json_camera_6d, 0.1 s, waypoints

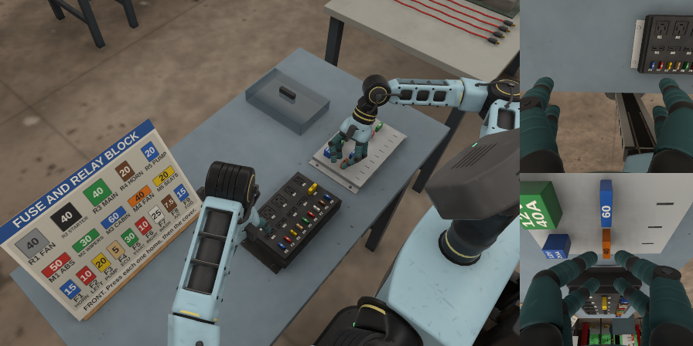R 236 -37 1198, -29 80 53, 75 53 -39, 18, tips 18 -17 131, 19 17 131, -19 17 131, -19 -16 131. L -43 145 843, 2 58 82, 66 -62 43, 112, tips 19 66 131, 19 -66 131, -19 -66 131, -19 66 131. Base. Camera 1026, -2 -58 -82
{"right": {"position": [0.236, -0.037, 1.198], "rotation": [0.598, -0.286, 0.749, 0.748, 0.535, -0.394], "gripper": 0.018, "thumb": [0.018, -0.017, 0.131], "index": [0.019, 0.017, 0.131], "middle": [-0.019, 0.017, 0.131], "ring": [-0.019, -0.016, 0.131]}, "left": {"position": [-0.043, 0.145, 0.843], "rotation": [-0.753, -0.530, 0.391, 0.658, -0.621, 0.425], "gripper": 0.112, "thumb": [0.019, 0.066, 0.131], "index": [0.019, -0.066, 0.131], "middle": [-0.019, -0.066, 0.131], "ring": [-0.019, 0.066, 0.131]}, "base": [0.000, 0.000, 0.000]}

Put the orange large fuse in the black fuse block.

{"right": {"position": [0.237, -0.031, 1.207], "rotation": [0.600, -0.289, 0.746, 0.747, 0.535, -0.394], "gripper": 0.018, "thumb": [0.018, -0.017, 0.131], "index": [0.019, 0.016, 0.132], "middle": [-0.019, 0.016, 0.130], "ring": [-0.019, -0.016, 0.130]}, "left": {"position": [-0.043, 0.146, 0.843], "rotation": [-0.753, -0.530, 0.390, 0.658, -0.622, 0.425], "gripper": 0.112, "thumb": [0.019, 0.066, 0.131], "index": [0.019, -0.066, 0.131], "middle": [-0.019, -0.066, 0.131], "ring": [-0.019, 0.066, 0.131]}, "base": [0.000, 0.000, 0.000]}
